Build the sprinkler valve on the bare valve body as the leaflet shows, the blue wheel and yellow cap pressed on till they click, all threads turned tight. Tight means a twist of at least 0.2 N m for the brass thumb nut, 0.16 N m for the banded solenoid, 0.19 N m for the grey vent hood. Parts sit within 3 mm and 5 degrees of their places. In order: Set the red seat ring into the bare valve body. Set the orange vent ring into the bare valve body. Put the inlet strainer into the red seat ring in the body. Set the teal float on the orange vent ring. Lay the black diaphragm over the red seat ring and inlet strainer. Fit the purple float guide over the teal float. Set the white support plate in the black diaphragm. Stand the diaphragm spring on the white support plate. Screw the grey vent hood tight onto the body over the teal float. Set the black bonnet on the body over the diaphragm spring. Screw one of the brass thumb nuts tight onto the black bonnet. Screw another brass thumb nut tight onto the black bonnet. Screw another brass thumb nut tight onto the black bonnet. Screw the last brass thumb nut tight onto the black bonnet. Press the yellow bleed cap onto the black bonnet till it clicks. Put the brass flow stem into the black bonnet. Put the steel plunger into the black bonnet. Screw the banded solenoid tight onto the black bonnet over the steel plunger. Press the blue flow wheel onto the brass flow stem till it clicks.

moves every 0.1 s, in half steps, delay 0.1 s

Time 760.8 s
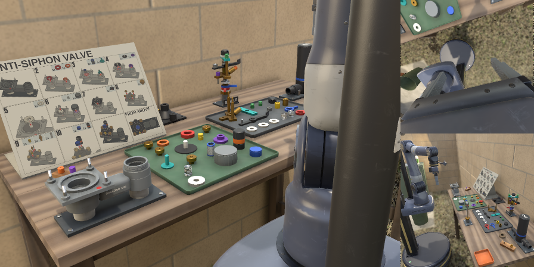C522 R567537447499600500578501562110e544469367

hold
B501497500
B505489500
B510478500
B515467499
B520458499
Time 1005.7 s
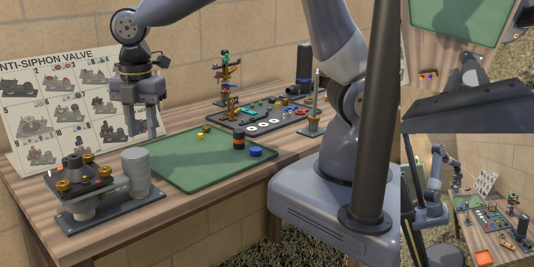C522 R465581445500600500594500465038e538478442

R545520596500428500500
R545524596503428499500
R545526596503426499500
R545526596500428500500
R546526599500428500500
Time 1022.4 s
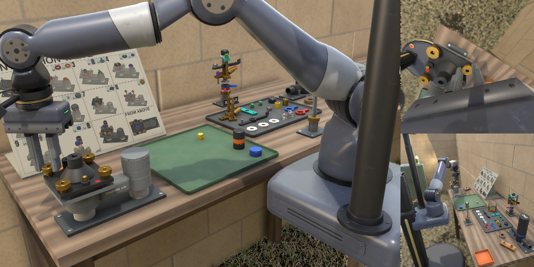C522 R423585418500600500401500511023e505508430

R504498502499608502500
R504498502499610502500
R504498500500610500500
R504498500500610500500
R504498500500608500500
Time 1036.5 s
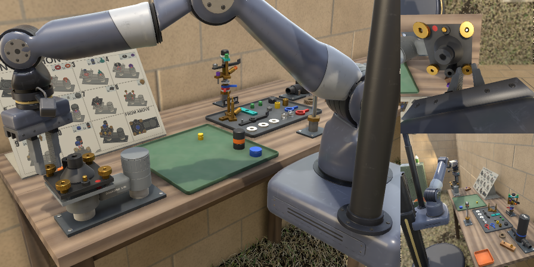C522 R423586418500600500432500426023e505508430

R502500501499610502500
R502500501500610500500
R502500501500608500500
R502500501499610502500
R502500501499610502500
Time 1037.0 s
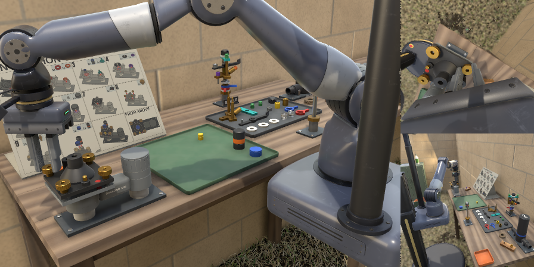C522 R423586418500600500402500520023e505508430

R502498501500608500500
R502498501500610500500
R503498499499610502500
R503498499499610502500
R503500499500610500500
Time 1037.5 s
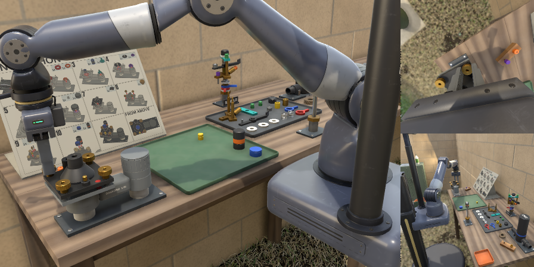C522 R423586418500600500469500595023e505508430

R503498499500610500500
R503498499499610502500
R503498499499610502500
R503498499499610502500
R503500499499610502500
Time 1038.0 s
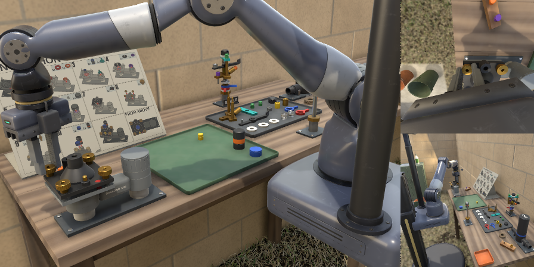C522 R423586418500600500558500581023e505508430

R503500499499610502500
R503500499499610502500
R503500499499610502500
R503500499499608502500
R503500499499608502500
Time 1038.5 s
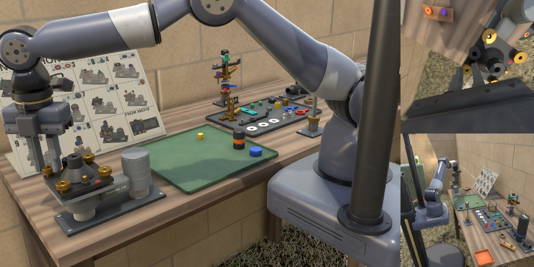C522 R423586418501600500598499480023e505508430

R503500499499608502500
R503500499499610502500
R503500499499584502500
R503500499499540502500
hold
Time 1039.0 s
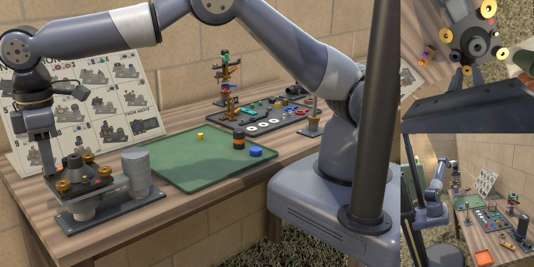C522 R423586418500600500544500410023e505508430

hold
R503498499500500500510
R503498499500500500507
hold
hold
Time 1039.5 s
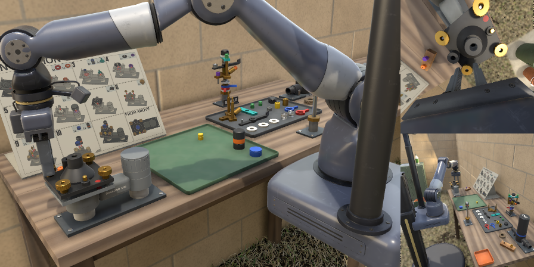C522 R423586418500600500534500406030e505508430

R502498501500492500500
R502498501500456500500
R502498501500418500500
R502498501500402500500
R502498501500400500500
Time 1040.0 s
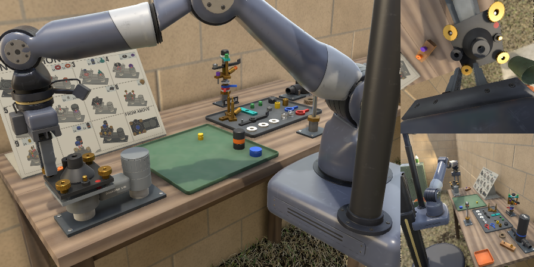C522 R423586418500600500562500422030e505508430

R502500501500400500500
R502500501500398500500
R504498502501400498500
R504498502501400498500
R502498501500400500500
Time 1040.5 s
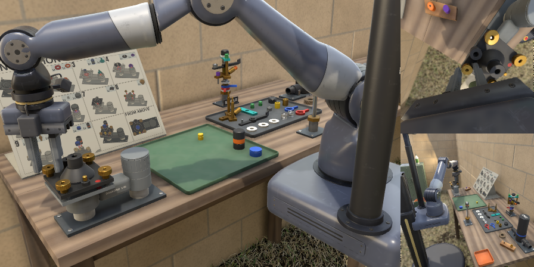C522 R423586418501600500600499506030e505508430

R502498501500400500500
R502498501500398500500
R503500499500398500500
R503498499500400500500
R502498501500400500500
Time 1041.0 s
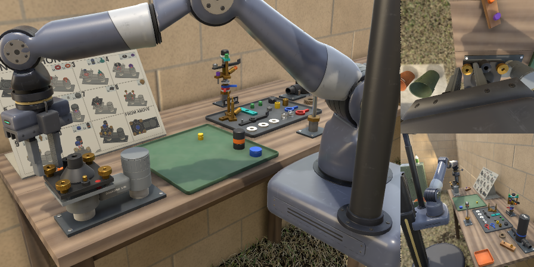C522 R423586418500600500552500585030e505508430

R502498501500400500500
R502498501500398500500
R502498501500398500500
R502498501502408501500
R504498502502444501500
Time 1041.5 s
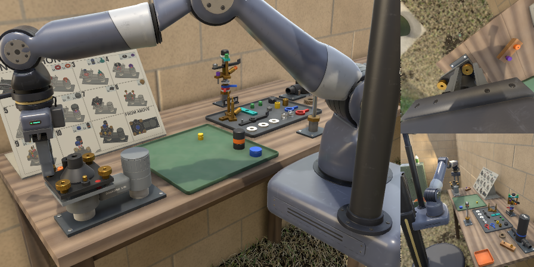C522 R423586418500600500459500591030e505508430

R504498500500478500500
hold
R502498501500500500484
hold
hold
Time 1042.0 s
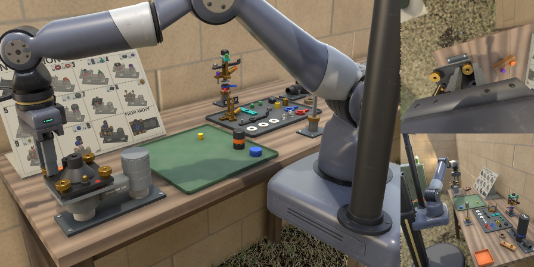C522 R423586418500600500437500578025e505508430

hold
R503498499500508500500
R503498499500540500500
R503498499500576500500
R503498499500592500500
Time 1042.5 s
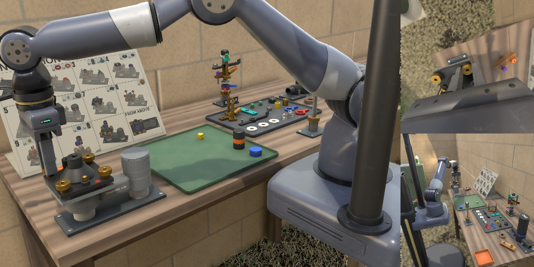C522 R423586418500600500448500585024e505508430

R503498499500594500500
R503498499499594502500
R503498499499594502500
R503498499499594502500
R503498499499594502500
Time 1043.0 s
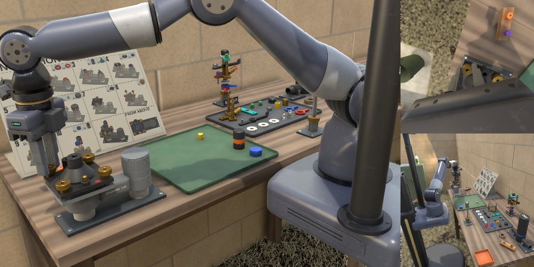C522 R423586418500600500533500594024e505508430

R503498499499594502500
R503498499497596501500
R503498499497596501500
R503498499499594502500
R502498501500596500500
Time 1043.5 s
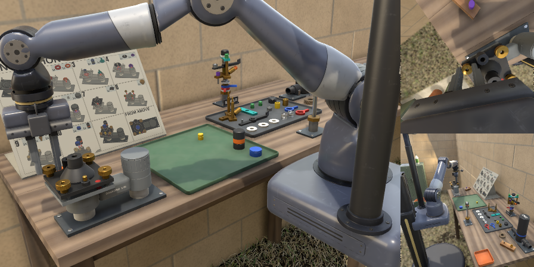C522 R423586418500600500595500533024e505508430

R502498501500590500500
R503498503500556500500
R504498502500522500500
hold
hold
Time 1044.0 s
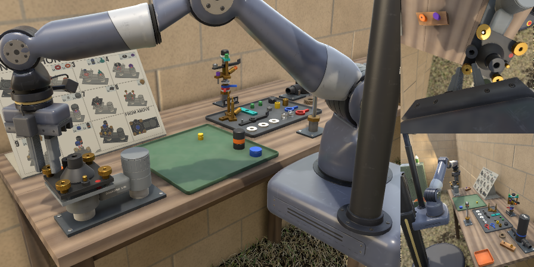C522 R423586418500600500597499474024e505508430

R504498502500536500500
R504498502499572502500
R504498502499584502500
R503498499500582500500
R503498499500584500500
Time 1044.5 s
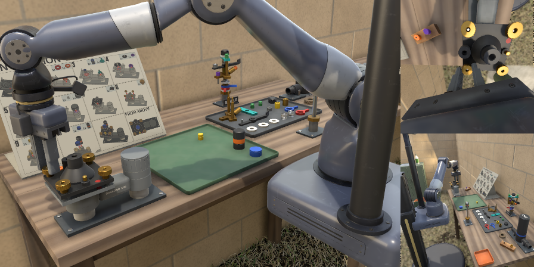C522 R423586418500600500578500437023e505508430

R503498499500582500500
R504498500500550500500
R503498499500518500500
hold
hold
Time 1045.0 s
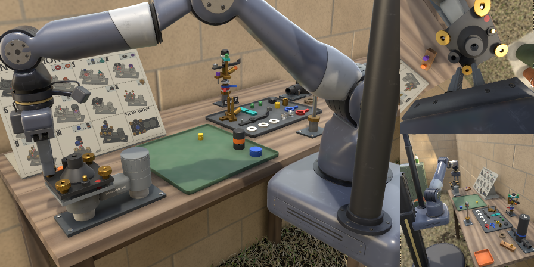C522 R423586418500600500535500406023e505508430

R503498499500500500510
R503498499500500500507
hold
hold
hold
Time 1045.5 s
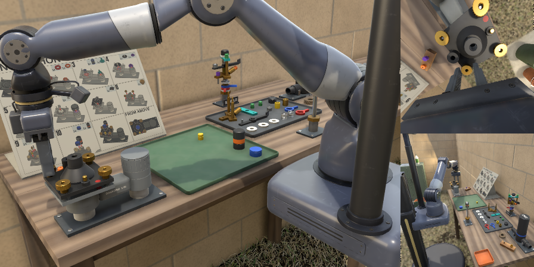C522 R423586418500600500535500406030e505508430

hold
hold
hold
R503498503
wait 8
R504472502499498502500
R508446508499496502500
R526440530500484500500
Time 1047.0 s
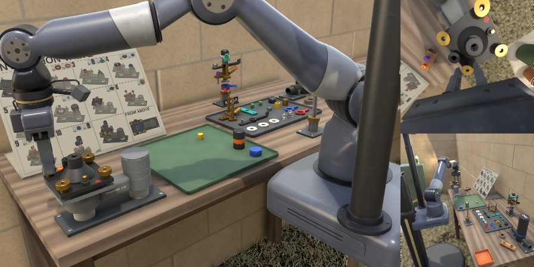C522 R423584418500600500535500406030e506507430

R544452555501468498500
R558478574500458500500
R567506579500454500497
R568520582500452500500
R567526584501450498500
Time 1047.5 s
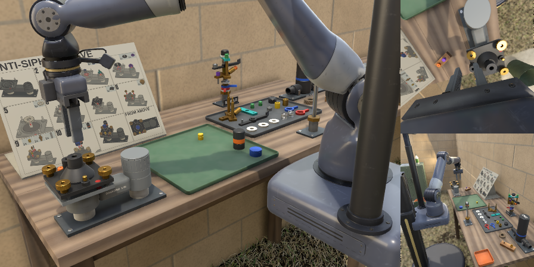C522 R433575431500600500558500418030e517493437

R567528584501450498500
R567528584500450500500
R567526584500452500500
R566526581501452498500
R566526581503452499500
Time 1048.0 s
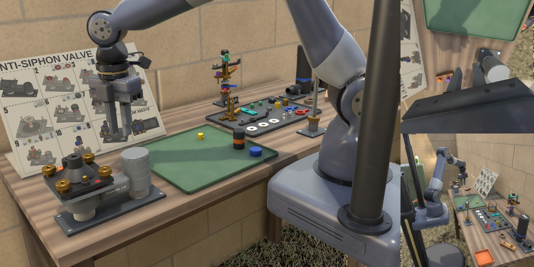C522 R454583456500600499590500457027e528484447

R567528584502450501500
R567528584500450500500
R566526581501452498500
R566526581501452498500
R568526582500452500500
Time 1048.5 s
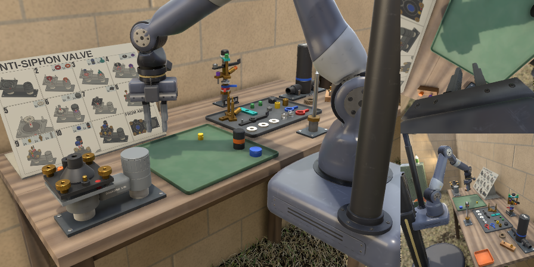C522 R470590477500600499600500498027e536481456

R567528584500450500500
R566528581501452498500
R563526578503454499500
R557522571502458501500
R543516552500468500500
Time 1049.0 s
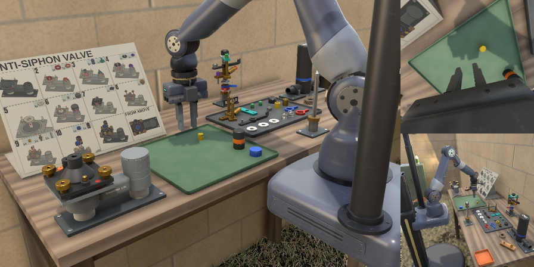C522 R490599501500600500589500546027e540482467

R530512536501478498500
R515506517
R505500504
R503498499500498500500
hold
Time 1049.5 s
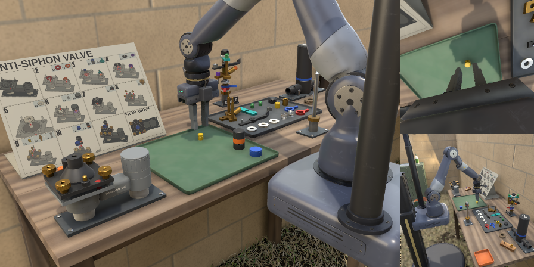C522 R496602510500600500579500561027e542483472

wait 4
R500500500
hold
R501498498
hold
hold
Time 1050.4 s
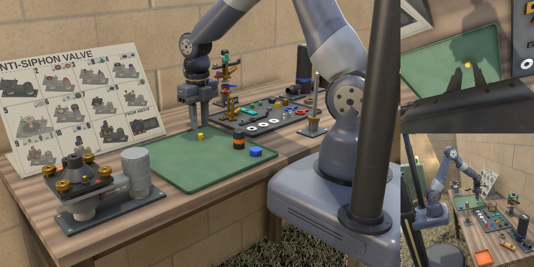C522 R496602510500600500579500561027e542483472

R504518502
R503534503
R503536503
R502530501
R503518499
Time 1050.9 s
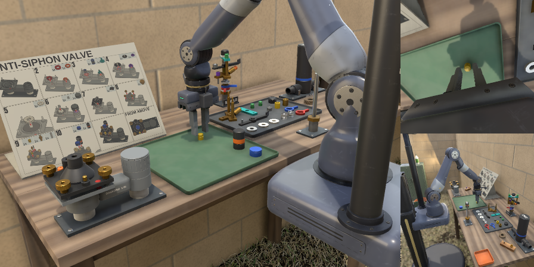C522 R496607510500600500579500561027e539485474

hold
hold
R500498500500500500481
hold
hold
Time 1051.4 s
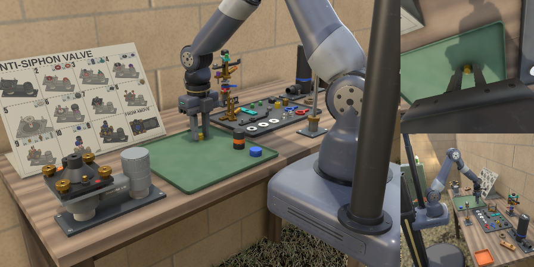C522 R497610510500600500579500561025e538486475

hold
hold
hold
R503470499
R499444493
R486440466
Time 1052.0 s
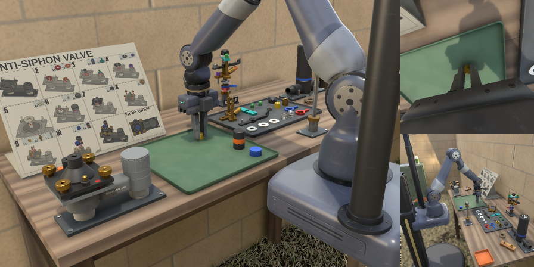C522 R496608510501600500579500561015e539485474

R469452438
R461462417
R454470407
R452472402
R452472402
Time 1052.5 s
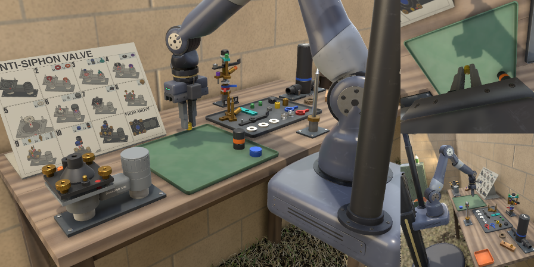C522 R487595493501600500579499562015e542479462

R452472402
R452472402499500502500
R453472405
R452472402
R453474403
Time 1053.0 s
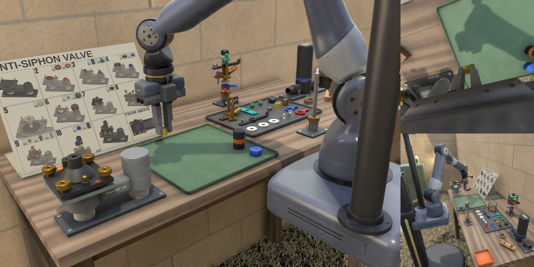C522 R473588466500600500579500562015e540478450

R453472403
R453472405
R453472405
R453472405
R452472402
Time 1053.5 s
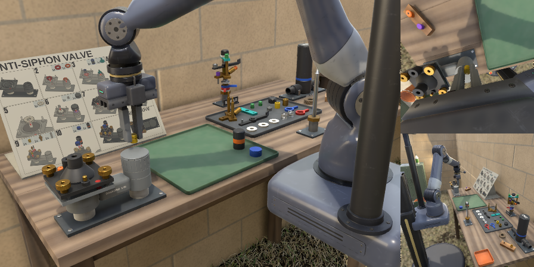C522 R460580439501600500579499562015e534481440

R453472405
R453474405
R459482416
R466496430
R480514459
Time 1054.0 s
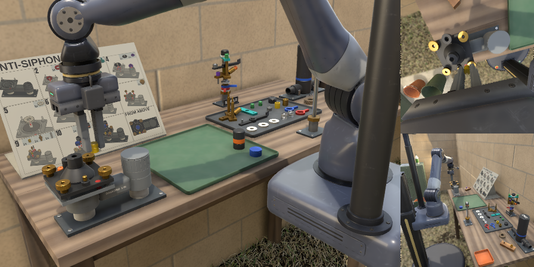C522 R446574413501600500579499562015e525488429

R493530486
R500522500499502502500
hold
hold
hold
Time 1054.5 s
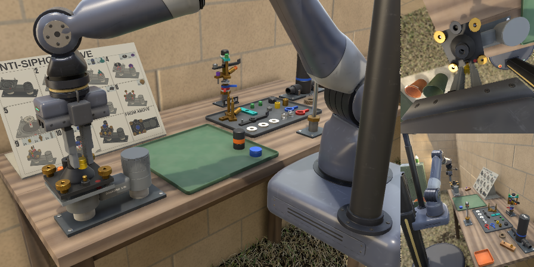C522 R443578408500600500579500561015e521491426

hold
hold
R503498503
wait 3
R502514501
R502528501
R502530501
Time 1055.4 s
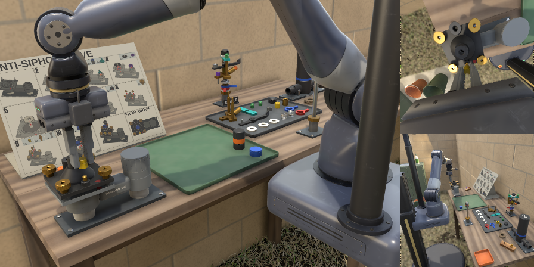C522 R443579408500600500579500561015e521491426

R502524501
R502512501
hold
hold
R502498501500500500510
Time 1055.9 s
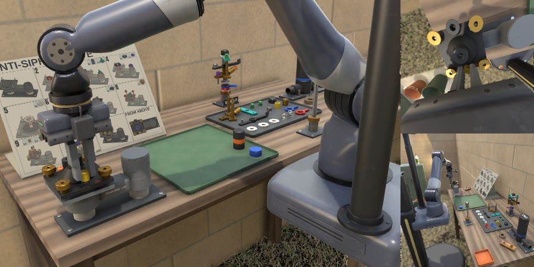C522 R443585408500600500579500561015e519492426

R502498501500500500506
hold
hold
hold
R502488501
R502478501
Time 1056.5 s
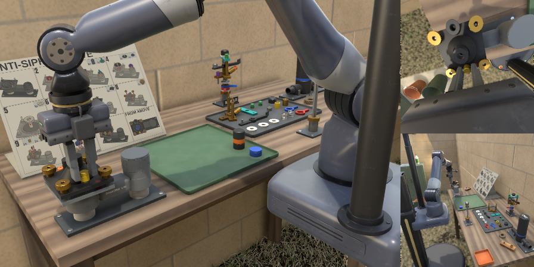C522 R443585408500600500579500561021e519493426

R504476502
R504482502
R502488501
hold
hold
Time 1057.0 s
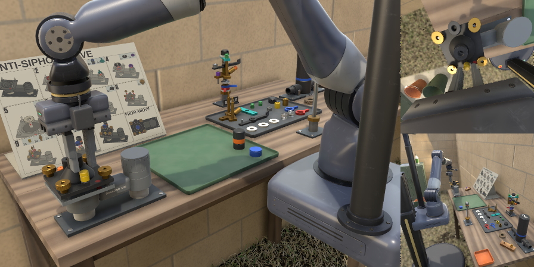C522 R443580408500600500579500561021e521491426

R502498501500500500479
hold
hold
hold
hold
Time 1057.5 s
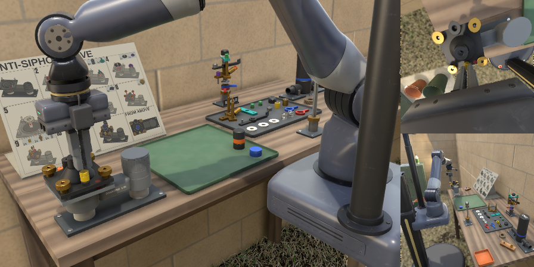C522 R443580408500600500579500561001e521491426

hold
R502500501
R502508501
R502516501
R502512501
hold
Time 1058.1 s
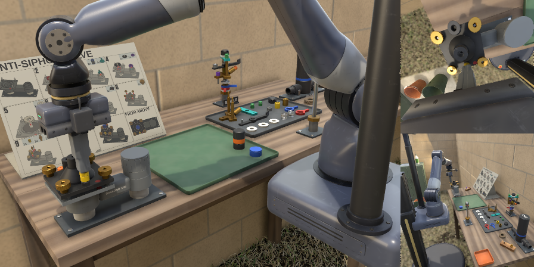C522 R443582408500600500579500561000e520492426

hold
R502510501
R502520501
R502526501
R502532501
hold
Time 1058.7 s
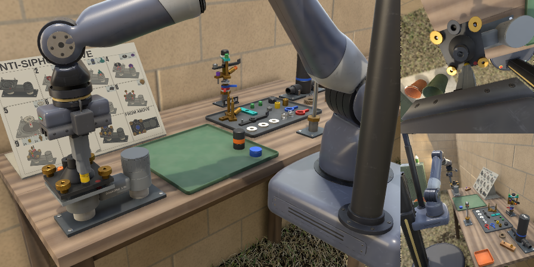C522 R443582408499600500579501561000e520492426

hold
R501506503
R506478507
R525456528
R548448552500498500500
R564470572
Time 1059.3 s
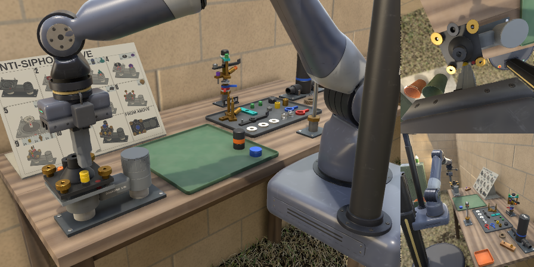C522 R445578410500600500579500561000e523489428

R572492582500498500521
R576502583500498500500
R576504583500498500500
R573504584500498500500
R575504585500498500500
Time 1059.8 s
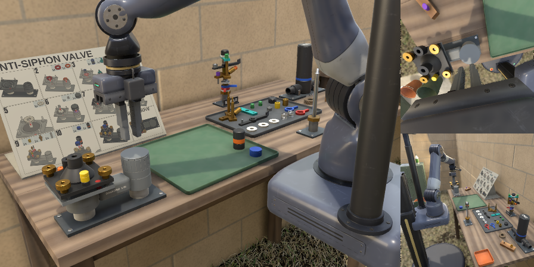C522 R462575429500600500578500562015e540478437

R576504583501498498500
R574504582501496498500
R575504585
R575504585
R577504586503498499500
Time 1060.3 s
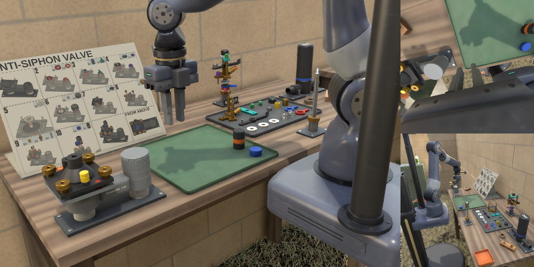C522 R485576455500600499576501565021e556472444

R577504586
R573504584500498500500
R573504584500498500500
R575504585503498499500
R575504585503498499500
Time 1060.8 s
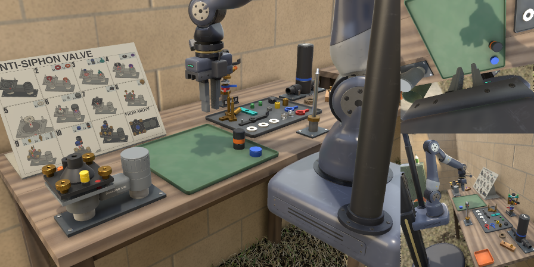C522 R506578478500600499575501566021e567469447

R575504587501498498500
R575504587501498498500
R575504585501498498500
R575504585501498498500
R575504585501498498500
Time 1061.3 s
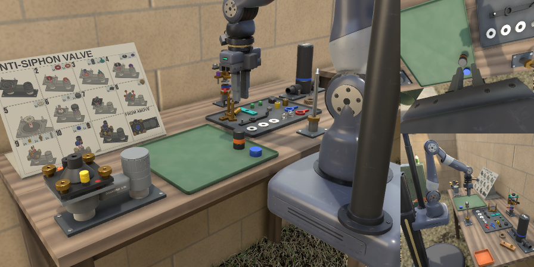C522 R526579501500600499574501567021e571469450

R575504587503498499500
R573502586503498499500
R575504587501498498500
R576504588501498498500
R576504588501498498500
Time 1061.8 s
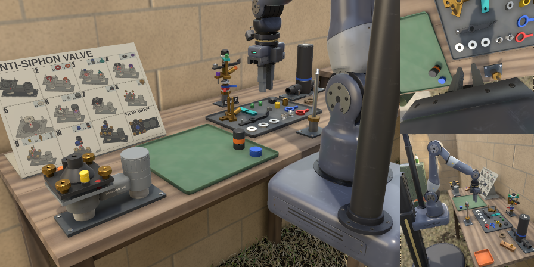C522 R547580524500600500573500569021e572471460

R575504585501498498500
R575504587501498498500
R573504586500498500500
R575504587502498501500
R575504585503498499500
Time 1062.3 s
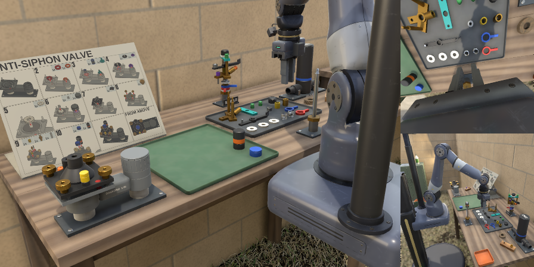C522 R567581547500600499571501570021e575476477

R575504585501498498500
R574504582
R574504582501498498500
R574502582
R574504582500498500500
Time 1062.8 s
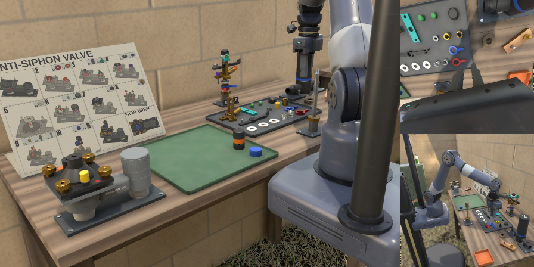C522 R586583568500600499570501571021e583486495

R573504580502496501500
R572504582
R572502582
R569504578501498498500
R561510568
